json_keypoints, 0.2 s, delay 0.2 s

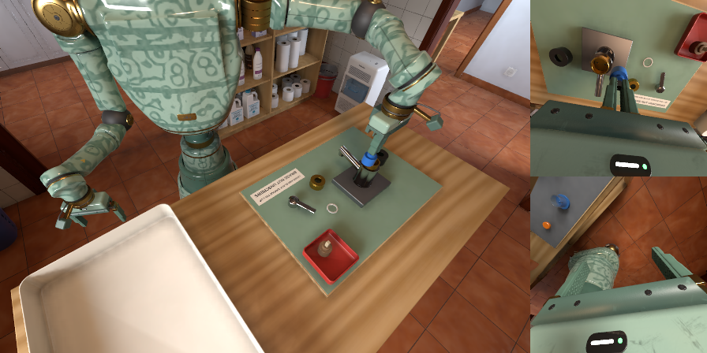R 362 -306 787, 0 0 -100, 0 -100 0, 110. L 416 514 1050, 0 0 -100, 47 -88 0, 8. Base. Camera 828 131 1505, -62 12 -78, 17 99 3
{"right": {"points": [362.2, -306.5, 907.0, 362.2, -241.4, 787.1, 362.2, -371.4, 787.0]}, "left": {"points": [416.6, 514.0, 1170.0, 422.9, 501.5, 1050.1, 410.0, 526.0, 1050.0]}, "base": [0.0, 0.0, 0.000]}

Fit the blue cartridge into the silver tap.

{"right": {"points": [362.2, -306.6, 907.0, 362.1, -241.5, 787.1, 362.2, -371.5, 787.0]}, "left": {"points": [393.9, 551.7, 1154.0, 398.3, 542.9, 1034.0, 389.0, 560.6, 1034.0]}}
